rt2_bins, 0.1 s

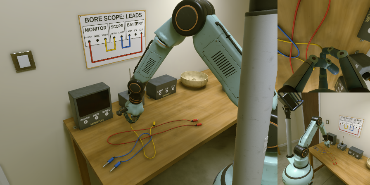R 506 126 56, 28 -2 -96, 87 -42 26, 12, tips 0 27 100, 7 0 143, -8 1 144. Base. Camera -180 545 629, 74 -50 -45, -57 -82 -3

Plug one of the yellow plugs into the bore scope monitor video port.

0 134 142 128 132 125 142 236 128 128 128 128 128 128 128 128 128 128 128 128
